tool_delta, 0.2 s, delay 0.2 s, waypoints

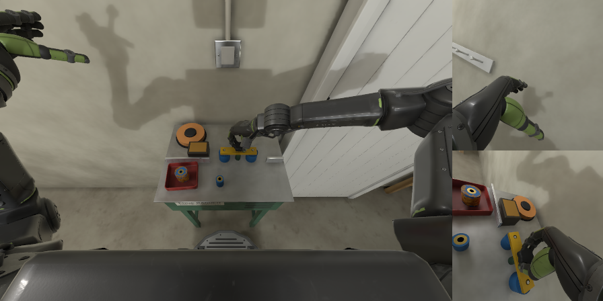R 50 470 358, 1 100 -1, -72 1 69, 30, tips 15 23 124, 25 67 125, 6 68 125, -10 43 56, -22 42 51. L -345 119 366, 38 30 88, 77 43 -48, 96, tips 15 12 123, 21 -106 124, 4 -106 125, -13 -107 122, -28 -104 102. Base. Head 0 54. Camera 561, 0 81 58, 100 0 0

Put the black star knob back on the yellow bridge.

R500500500501501552486t503527491i496485495m500486495r500500500l501499501 L500500500500500500500 B500500500
